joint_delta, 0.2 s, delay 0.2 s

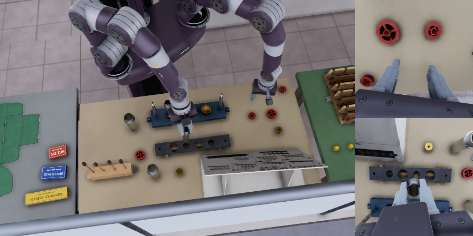R joints -21 -13 78 86 -39 19 76, 390 -110 996, 29 -11 -95, -31 -95 1, 23. L joints 14 59 12 99 0 10 122, 426 278 856, -1 0 -100, -70 -71 0, 54. Torso joints 819. Base. Camera 778 -363 2162, -35 20 -91, 60 80 -5

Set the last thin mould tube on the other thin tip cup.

R291552470512464562824477 L500495517489501499499500 T502 B500500500
